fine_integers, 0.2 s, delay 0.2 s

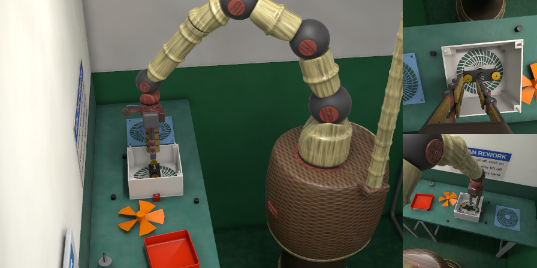R 501 -331 105, 0 1 -100, 31 95 1, 29. Base. Camera 962 1227 1344, -31 -75 -59, -92 38 0
50127,-33060,10533,-4987,-30999,-224,2939,0,0,0

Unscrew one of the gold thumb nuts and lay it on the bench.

49960,-33444,10007,-5603,-30859,-72,2938,-8,-1,-2
